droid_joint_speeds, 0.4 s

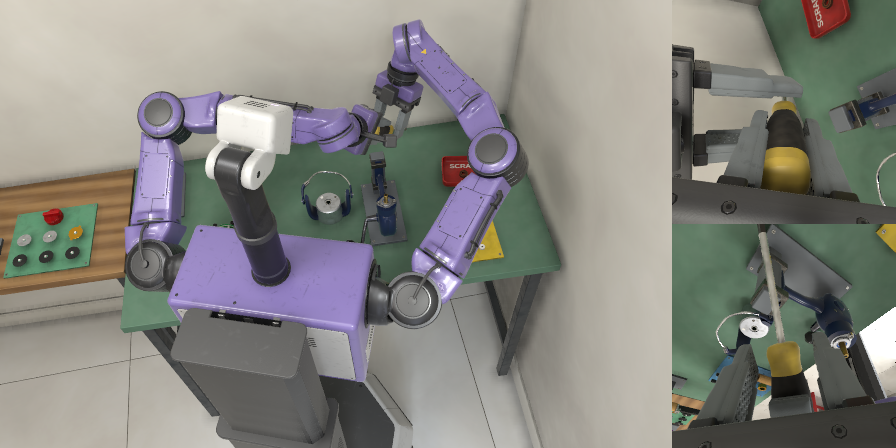R joints 121 29 67 74 98 118 27, 522 -130 246, -28 21 -94, -46 -89 -7, 48. L joints 118 12 85 105 47 81 -39, 494 -117 267, 68 -30 -67, -59 33 -74, 29. Torso joints 638. Base. Camera -450 -303 1281, 55 19 -82, 19 -98 -9

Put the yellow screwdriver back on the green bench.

[0.00, 0.00, 0.00, 0.00, 0.00, 0.00, 0.00, 0.94, 0.00, 0.00, 0.00, 0.00, 0.00, 0.00, 0.00, 1.00, 0.000, 0.000, 0.000, 0.000]
